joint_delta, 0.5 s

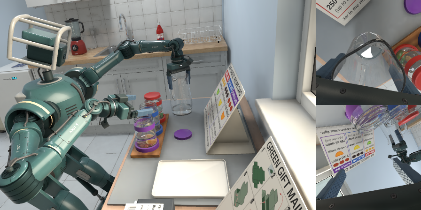R joints 80 65 -66 139 55 -38 -122, 429 -75 254, 64 72 -27, -68 69 25, 104. L joints 121 42 -119 69 -66 92 -30, 547 325 184, -1 0 -100, -79 -61 1, 101. Torso joints 264. Base. Camera 670 -970 637, -18 90 -39, 98 14 -12

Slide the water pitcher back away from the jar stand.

R499502500502499501501500 L441416552393485513176490 B500500500
